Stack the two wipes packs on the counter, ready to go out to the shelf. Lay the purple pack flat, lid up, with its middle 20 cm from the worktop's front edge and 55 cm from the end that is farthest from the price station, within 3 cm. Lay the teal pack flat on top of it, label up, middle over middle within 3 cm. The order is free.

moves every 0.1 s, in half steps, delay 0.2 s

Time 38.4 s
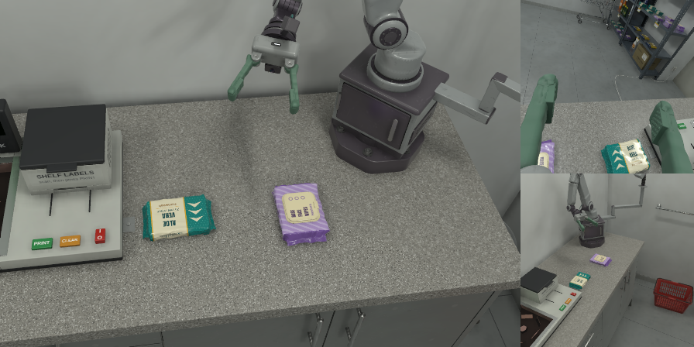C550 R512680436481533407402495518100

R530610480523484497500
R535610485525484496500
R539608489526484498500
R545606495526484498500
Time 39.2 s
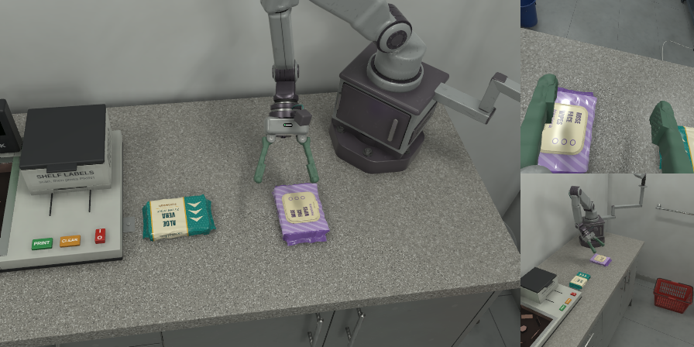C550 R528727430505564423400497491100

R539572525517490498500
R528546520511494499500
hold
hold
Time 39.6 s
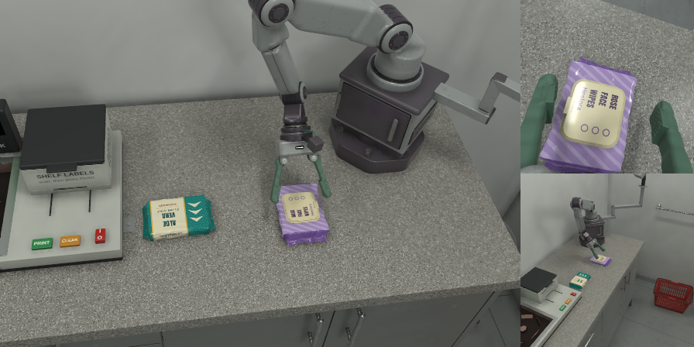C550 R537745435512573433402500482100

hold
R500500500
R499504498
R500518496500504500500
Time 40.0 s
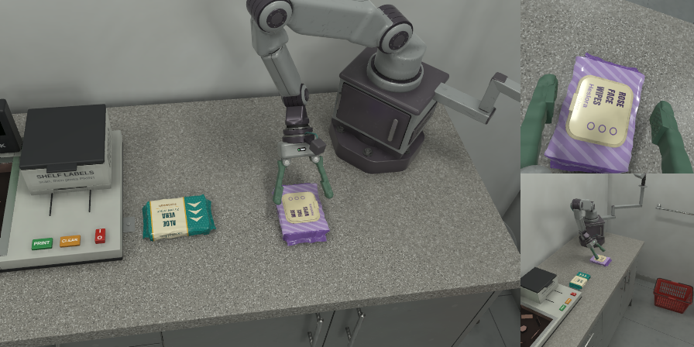C550 R538746435512574434402500482100

R499534494500506500500
R500542496
R499542498500502500500
R500536500
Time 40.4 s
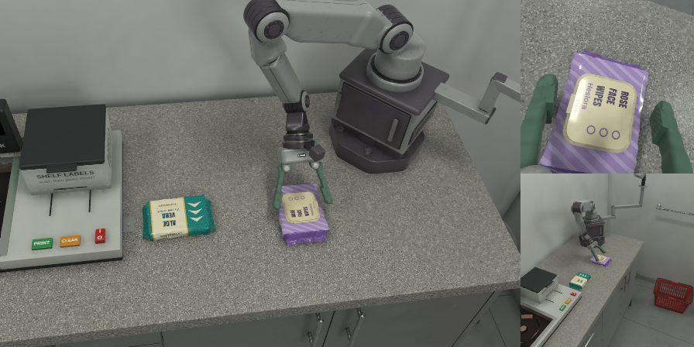C550 R537751434511574434401500484100

R501526502
R500512500
hold
hold
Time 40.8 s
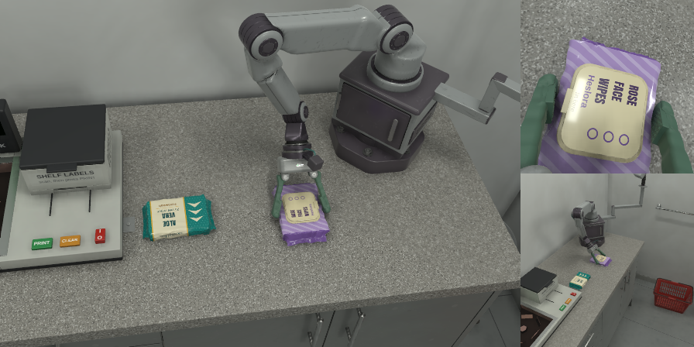C550 R538757434510574434401500484100

R500500500500500500490
R500500500500500500490
R500502500500500500490
hold
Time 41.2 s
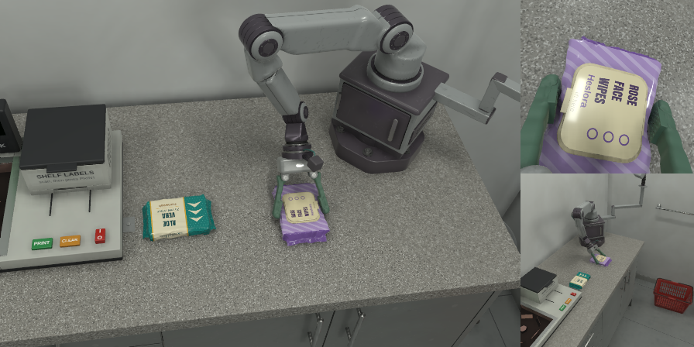C550 R537757434510574434401500485091

hold
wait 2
R479500495500514500500
R459500489498528501500
R448502486498536501490
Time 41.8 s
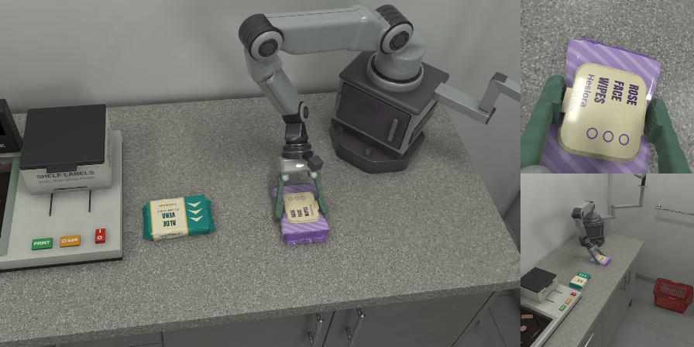C550 R537757434510574434401500485087

R444502486498536501490
R441502485496536502505
R441502485496538502507
R448502486498534501500
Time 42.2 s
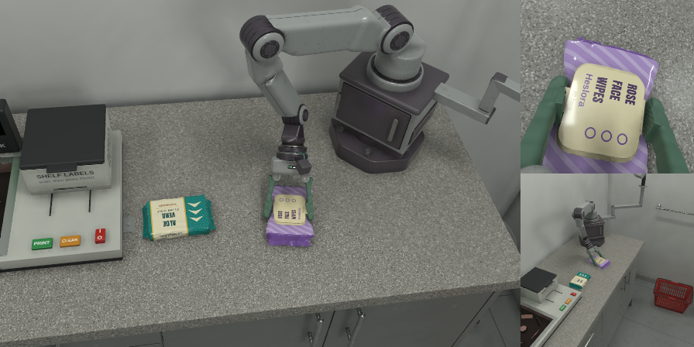C550 R529757432496574432400501507080

R453500488499530503509
R470500493499518503500
hold
hold
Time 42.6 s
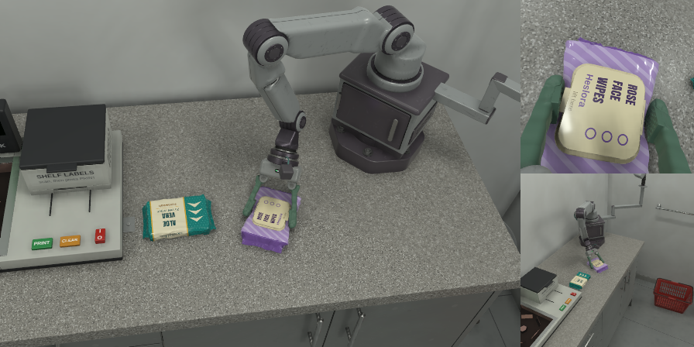C550 R518757429479572434405500530091

hold
hold
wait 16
R499470498
R497438499499502498500
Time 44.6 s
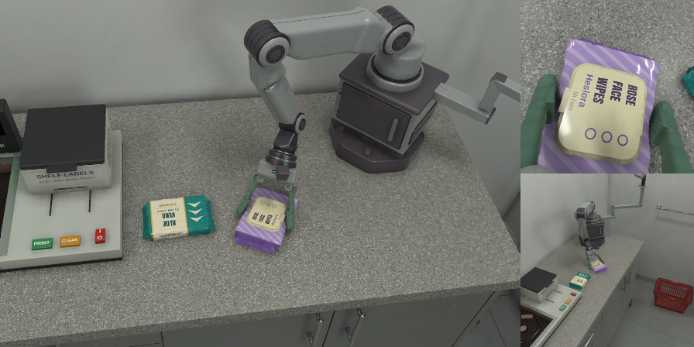C550 R517757429477572435406500533100

R496426500497502495500
R493432499496504488500
R490442498496508478500
R486454498495512467500
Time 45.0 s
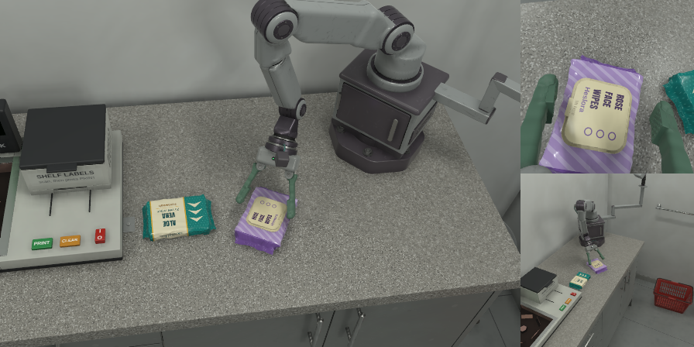C550 R516745429478572434406503534100

R474462497499516462500
R463468498504518464500
R453480501510518470500
R447492502514520475500
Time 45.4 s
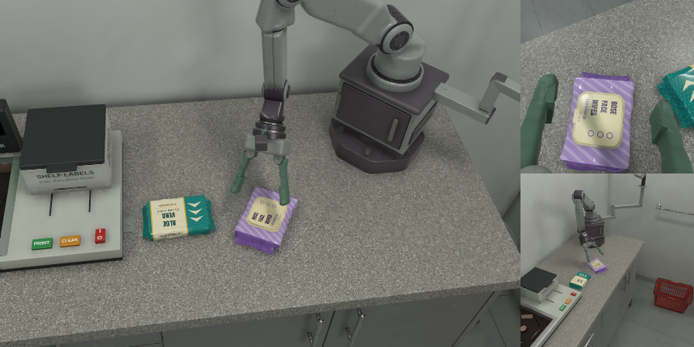C550 R512735428490575435413525543100

R445500501517522480500
R444502499519524484500
R444502499519528488500
R445500501518532491500
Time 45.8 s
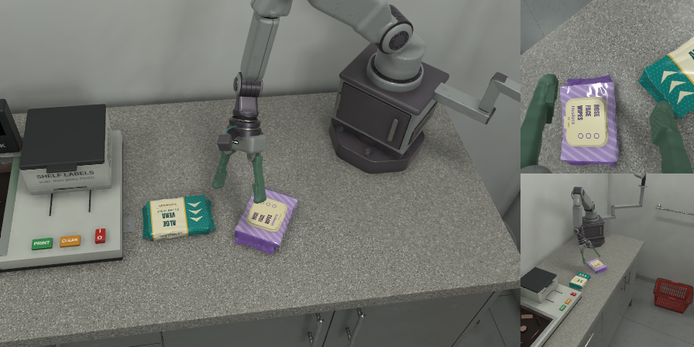C550 R500733429494583445426533558100

R443500502516534492500
R442500500513536496500
R441502498510538497500
R444504499506538499500
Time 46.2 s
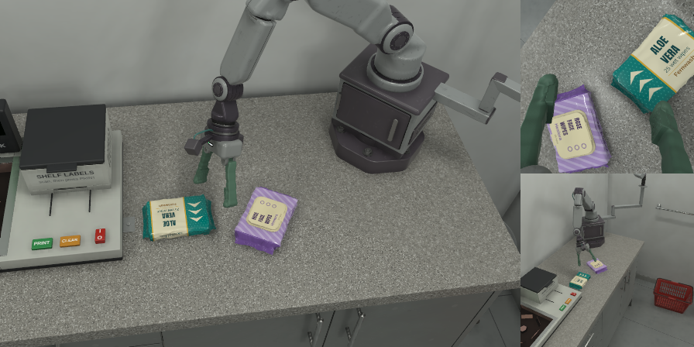C550 R488734429489590458444529577100

R445506501508538507500
R452510502511536517500
R458510501517526534500
R465510502521518547500
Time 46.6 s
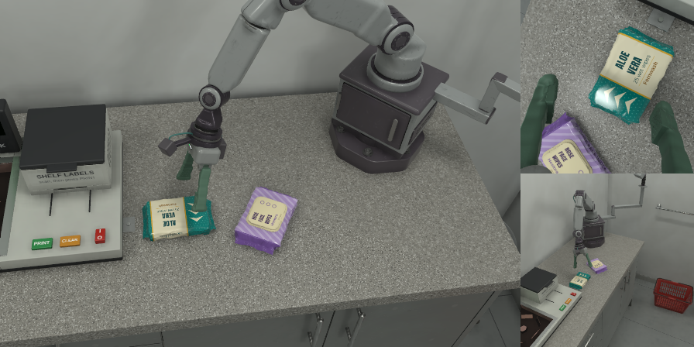C550 R475735429473591470469521593100

R472516503519518546500
R474524502511520539500
R477540503504514522500
R482548500
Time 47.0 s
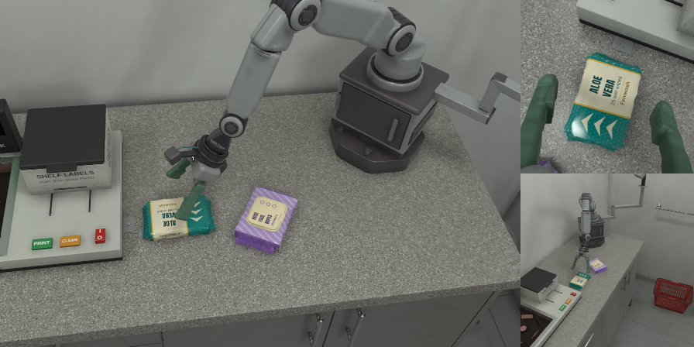C550 R469738429445582485477502597100

R491534500
R498512501
hold
hold
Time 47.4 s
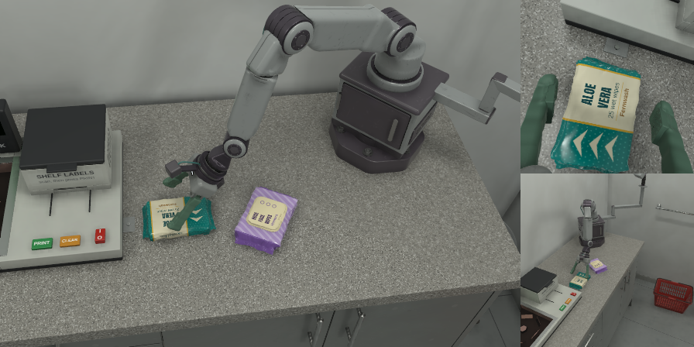C550 R466746429439579489481500598100

R501518502
R504538503
R504548503
R501546502
R500538500
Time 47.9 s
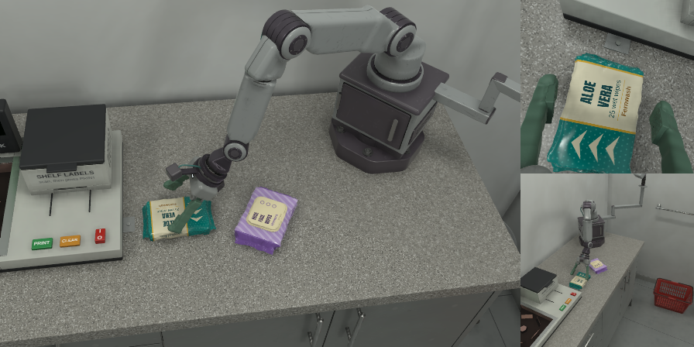C550 R466750429439579489481500598100

R500528500
R500516500
hold
hold
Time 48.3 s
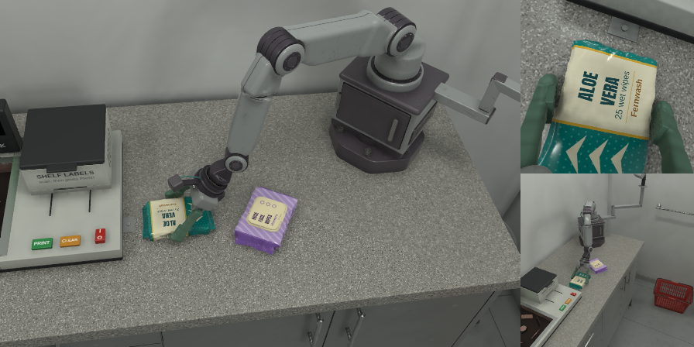C550 R466758430439579489481500598100

R500500500500500500473
hold
hold
hold
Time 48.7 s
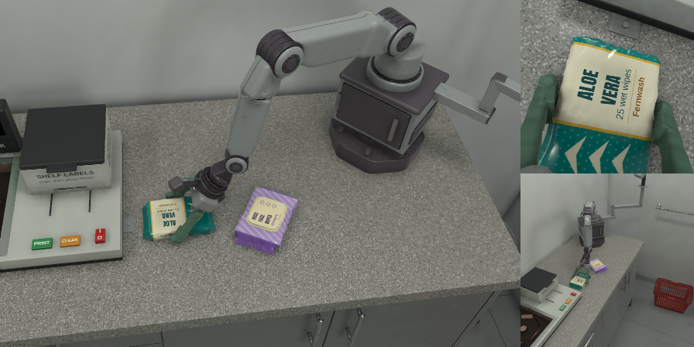C550 R466759430439579489481500598096

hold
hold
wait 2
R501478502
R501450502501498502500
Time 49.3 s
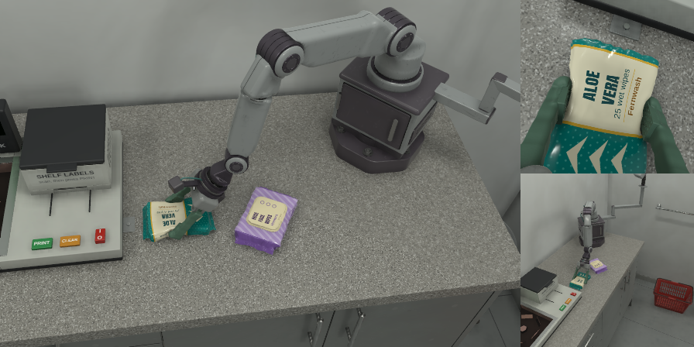C550 R466758429439579488481500598075

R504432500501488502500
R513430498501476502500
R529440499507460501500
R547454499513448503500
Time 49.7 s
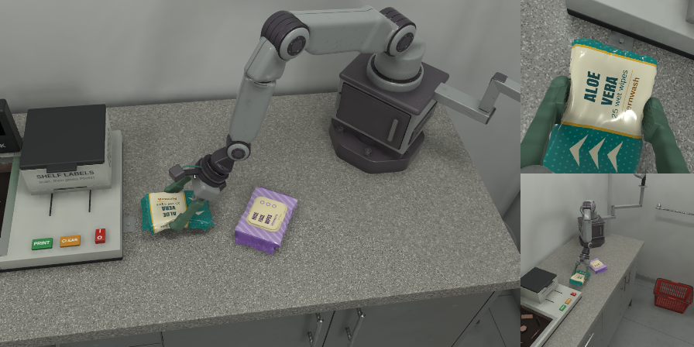C550 R467747429439578485475500597079

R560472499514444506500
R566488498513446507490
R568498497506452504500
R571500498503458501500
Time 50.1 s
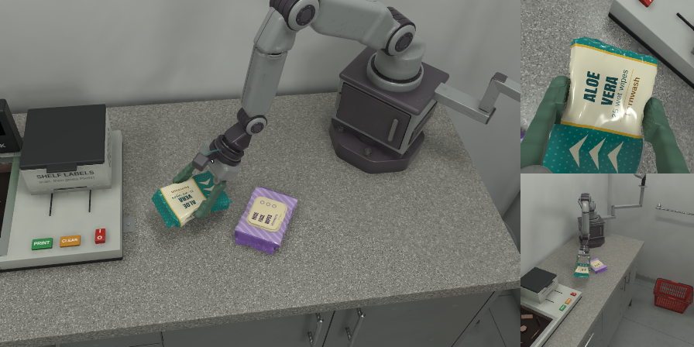C550 R478739429445578470442490581079

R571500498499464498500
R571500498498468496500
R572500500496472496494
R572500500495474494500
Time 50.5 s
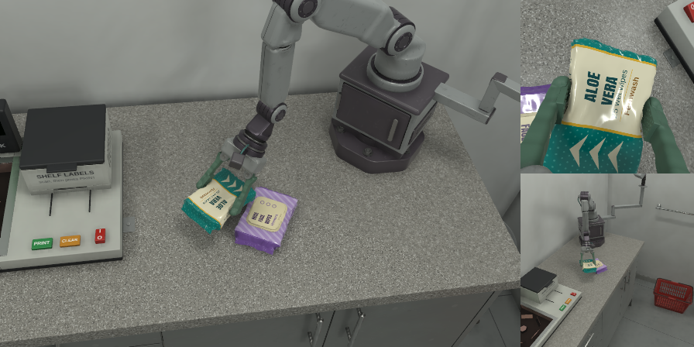C550 R493739429456578456421488560073

R570502501493476490500
R567506500495478489490
R563522500495478489490
R552536501496480491505
